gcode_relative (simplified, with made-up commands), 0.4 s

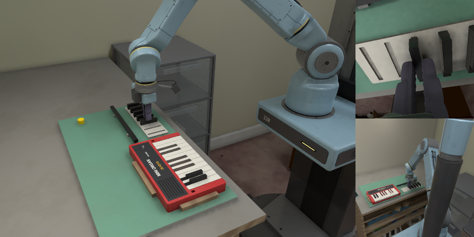R 563 -172 44, 0 0 -100, 2 -100 0, 8. Base. Camera 855 626 514, -39 -78 -49, -90 44 0

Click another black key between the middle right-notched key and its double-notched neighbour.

G91 G1 X0.4 Y15.5 Z26.8 A0.0 B0.0 C-10.7 S0.1
